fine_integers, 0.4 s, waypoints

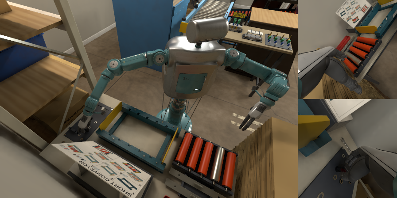R 398 -756 43, -13 -23 -97, 88 -48 0, 32, tips 15 23 124, 21 71 125, 4 70 125. L 480 241 247, 0 0 -100, -70 71 0, 96, tips 15 12 123, 21 -106 124, 4 -106 125. Base. Camera 903 -332 941, -65 2 -76, 2 100 1
39784,-75576,4300,25743,15245,-3449,3185,1510,2346,12405,2135,7071,12486,439,6990,12523,47981,24059,24662,-11974,29033,-60,9600,1516,1199,12310,2119,-10567,12423,411,-10621,12529,0,0,0

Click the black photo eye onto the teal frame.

39784,-75578,3700,25738,15225,-3453,2087,1517,2883,12403,2134,6646,12486,440,6217,12523,47993,24078,24645,-11974,29032,-58,9600,1514,1198,12310,2122,-10567,12424,411,-10621,12529,-7,-15,-2
